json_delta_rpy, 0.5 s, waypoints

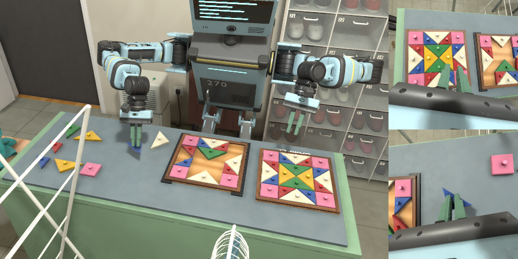R 625 -257 90, 48 9 -87, 18 -98 0, 8. L 524 284 175, 54 -14 -83, -24 -97 1, 15. Base. Camera 1488 163 858, -78 -18 -60, -24 97 1

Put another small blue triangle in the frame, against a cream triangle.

{"right": {"position": {"x": -42.0, "y": 161.4, "z": 0.4}, "rotation": {"roll": 0.0, "pitch": 0.3, "yaw": 35.5}, "grip": 0.05}, "left": {"position": {"x": 0.2, "y": 0.0, "z": 0.6}, "rotation": {"roll": 0.0, "pitch": -0.1, "yaw": 0.0}}, "base": {"forward": 0.1, "left": 0.1, "turn_left": 0.0}}
